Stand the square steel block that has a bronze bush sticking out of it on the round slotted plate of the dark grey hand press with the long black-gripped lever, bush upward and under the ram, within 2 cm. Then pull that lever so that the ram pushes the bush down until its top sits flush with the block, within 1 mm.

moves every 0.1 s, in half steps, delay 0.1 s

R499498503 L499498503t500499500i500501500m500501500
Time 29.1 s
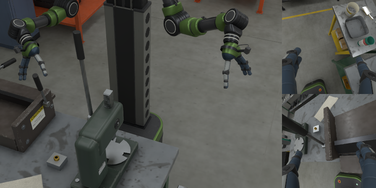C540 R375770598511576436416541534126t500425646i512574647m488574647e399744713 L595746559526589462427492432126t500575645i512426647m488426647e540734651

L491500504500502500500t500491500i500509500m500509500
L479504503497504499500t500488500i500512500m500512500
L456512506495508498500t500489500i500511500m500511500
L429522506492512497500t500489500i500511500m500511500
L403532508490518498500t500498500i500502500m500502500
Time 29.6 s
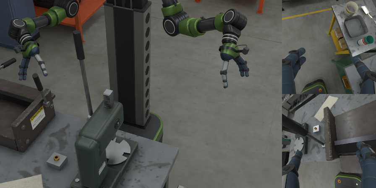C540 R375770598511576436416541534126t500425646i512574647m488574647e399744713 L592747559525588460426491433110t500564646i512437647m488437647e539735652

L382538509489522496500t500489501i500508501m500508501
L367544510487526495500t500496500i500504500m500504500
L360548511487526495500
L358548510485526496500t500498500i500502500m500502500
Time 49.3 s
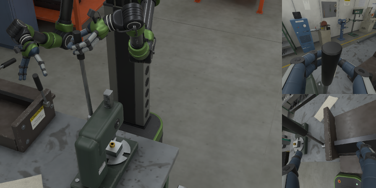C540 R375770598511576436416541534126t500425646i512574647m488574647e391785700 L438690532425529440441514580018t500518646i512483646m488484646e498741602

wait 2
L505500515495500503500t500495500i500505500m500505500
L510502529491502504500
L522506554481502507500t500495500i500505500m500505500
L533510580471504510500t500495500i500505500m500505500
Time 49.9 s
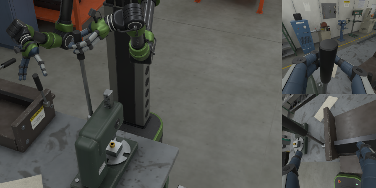C540 R375770598511576436416541534126t500425646i512574647m488574647e391785700 L439690534425527440441515580011t500514646i512487647m488486647e498743603

L543520606464506513500t500495500i500505500m500502499
L550530625458510514500t500495500i500505500
L553542634453512514500t500495500i500500499
L553554634452514510500t500497499i500503499m500507498
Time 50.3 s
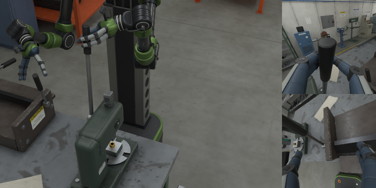C540 R375770598511576436416541534126t500425646i512574647m488574647e391785700 L446693550422509439443527577004t500509646i512490647m488484648e503756611

L550564629453514508500t500492495i500508496m500513495
L548574624453514505500t500484490i500515493m500520492
L545584618453514501500t500480487i500517491m500522490
L544592612453514499500t500483490i500513494m500517493
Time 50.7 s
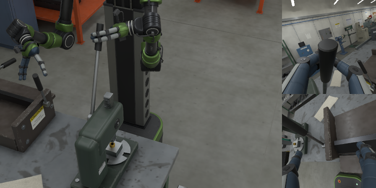C540 R375770598511576436416541534126t500425646i512574647m488574647e391785700 L453704570417490445446544572000t500503643i512496644m488491645e509773630

L544600603454512496500m500513494
L542608595454510493500
L539616588454506492500i500512494
L534622579454504492500
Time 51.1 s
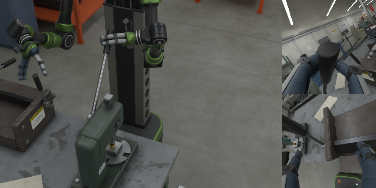C540 R375770598511576436416541534126t500425646i512574647m488574647e391785700 L460719586414478454452563561000t500501641i512497644m488494644e512786654

L532630569453502490500
L527634560453500490500
L525636550453498490500m500513493
L522634540455496491500
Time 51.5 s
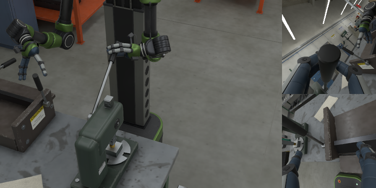C540 R375770598511576436416541534126t500425646i512574647m488574647e391785700 L464740597413470462455579542000t500501641i512497644m488495644e511791679

L517624530459496494500m500513494
L515612522463496494500
L512598514468496494500t500485491
L511590508471496494500
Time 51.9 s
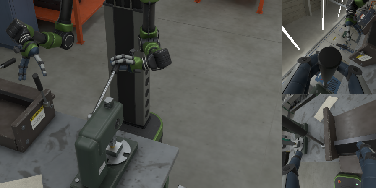C540 R375770598511576436416541534126t500425646i512574647m488574647e391785700 L466758603412464468456587521000t500501641i512497644m488494645e508790696

L508594503475494494500t500487492m500519491
L508598498476494496500
L506596495477494498500i500515493m500521490
L505596493478496500500
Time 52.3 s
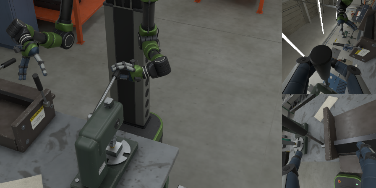C540 R375770599511576436416541534126t500425646i512574647m488574647e391785700 L466770603412461472458591505000t500497640i512495644m488488647e507789701

L504596489477496503500
L502596486477496503500
L502596481476496505500
L500594478476496505500
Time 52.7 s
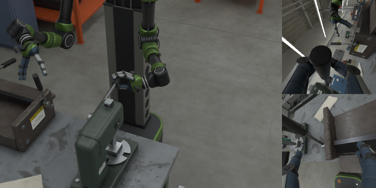C540 R375770599511576436416541534126t500425646i512574647m488574647e391785700 L465782602413457477458590491000t500497640i512495644m488488647e507789702

L500588478478498506500t500490494
L500578478483498506500
L501564479487498506500
L501550484491498504500
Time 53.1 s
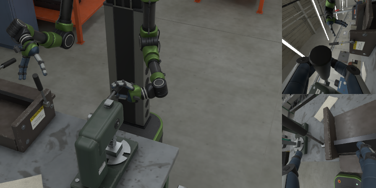C540 R375770599511576436416541534126t500425646i512574647m488574647e391785700 L464792600414451483455587479000t500497640i512495644m488488647e508790698

L503538487
hold
hold
hold
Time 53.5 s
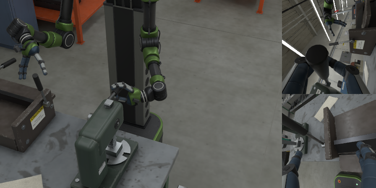C540 R375770599511576436416541534126t500425646i512574647m488574647e391785700 L464794600415451484455586475000t500494639i512490645m488484648e509790696

hold
L508516494508500503500
L508500498513500500500
L512470505524500499500
L515438513532502497500
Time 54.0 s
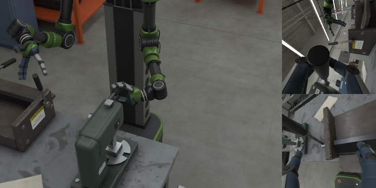C540 R375770599511576436416541534126t500425646i512574647m488574647e391785700 L464794600414452482456587478000t500495639i512493645m488486648e508790697

L517400516541502498500t500490493i500515493
L518368518547504497500t500487492i500513494m500514494
L516348514551504499500t500486492m500513493
L514342506552506501500
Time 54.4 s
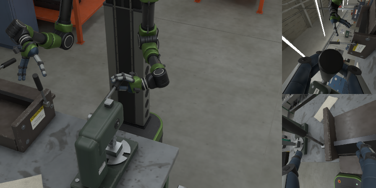C540 R374770598511576436416541534126t500425646i512574647m488574647e391785700 L465779602413459474458591499000t500499641i512498644m488496645e507789702

L508342494553506503500m500513493
L505344482552506506500
L500348473552506506500
L496350464551506508500
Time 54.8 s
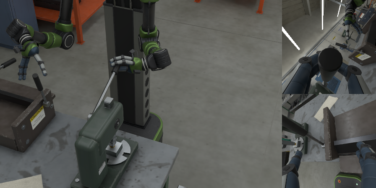C540 R375770598511576436416541534126t500425646i512574647m488574647e391785700 L465755602412467465457586527000t500499641i512499644m488497645e508790697

L490352453551506508500
L487356442549504509500
L482360433548500507500
L480366423548498507500
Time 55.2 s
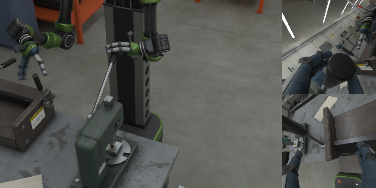C540 R374770598511576436416541534126t500425646i512574647m488574647e391785700 L462732595413473459454573550000t500499641i512499644m488497644e511790677

L477372413548496507500
L473380404548494507500t500487493
L468388395549492505500t500498499i500501498m500502498
L463394389548490503500t500519504i500482502m500482502
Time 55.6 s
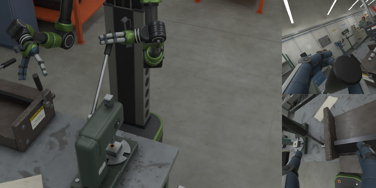C540 R375770599511576436416541534126t500425646i512574647m488574647e391785700 L457713582415482450449556566000t500499640i512499644m488497644e512785651

L460404382549488500500t500532505i500474502m500474502
L454412375549486496500t500533505i500469502
L450424371550486493500t500529501i500477501m500479501
L444432369550486489500t500521499
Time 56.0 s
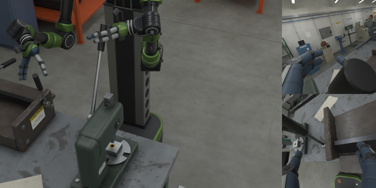C540 R375770598511576436416541534126t500425646i512574647m488574647e391785700 L451699563419496442445538575040t500530645i512473646m488474647e509772628

R499500503 L441444366551488486500t500515499
L440454365550488484500i500498500
L443466372548490483500t500502500
L450476384541490484500t500498501
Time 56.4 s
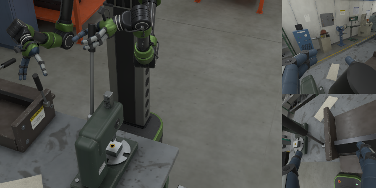C540 R375770598511576436416541534126t500425646i512574647m488574647e391785700 L442692540423521440443519580067t500549644i512464646m488464647e501748606

L460484410534492488500t500495501
L471490436524494490500t500493501
R499498503 L482494464t500492501
Lt500492500
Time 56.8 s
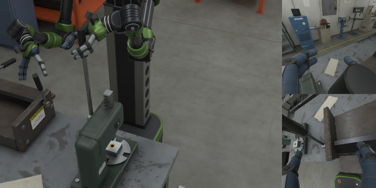C540 R375770598511576436416541534126t500425646i512574647m488574647e391785700 L437691528426533442441511580063t500544645i512464646m488464647e497738601

Lt500493500
Lt500495500
L496496497t500496500
hold
L499496503t500504500i500495500m500495500
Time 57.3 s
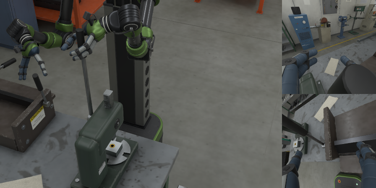C540 R375770598511576436416541534126t500425646i512574647m488574647e391785700 L436690527427534441441511580055t500536645i512464646m488464647e496736600

L504496512498500501500t500506500
L515496530495500503500t500507500
L530498552489498505500t500505500
L551498575487494506500t500502500
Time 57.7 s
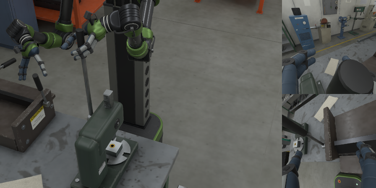C540 R375770598511576436416541534126t500425646i512574647m488574647e391785700 L437690529426533441441512580065t500542645i512460646m488460647e497737600

L568502589489488505500
L581502596493482504500t500499500
L586504594496480504500
L578504582497480504500
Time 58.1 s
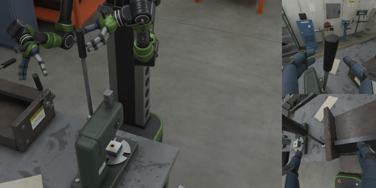C540 R375770598511576436416541534126t500425646i512574647m488574647e391785700 L448691542430527434435514574066t500543645i512460646m488460647e502748606

L561504566499484503500
L540502545
hold
hold
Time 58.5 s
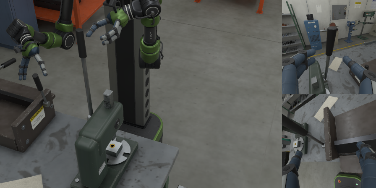C540 R375770598511576436416541534126t500425646i512574647m488574647e391785700 L458691552436525428428514569066t500542645i512460646m488460647e508755611

hold
L502498504
hold
L502498504
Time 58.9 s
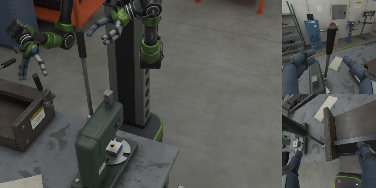C540 R375770598511576436416541534126t500425646i512574647m488574647e391785700 L459691552436525428429514569066t500542645i512460646m488460647e508755611

hold
hold
hold
hold
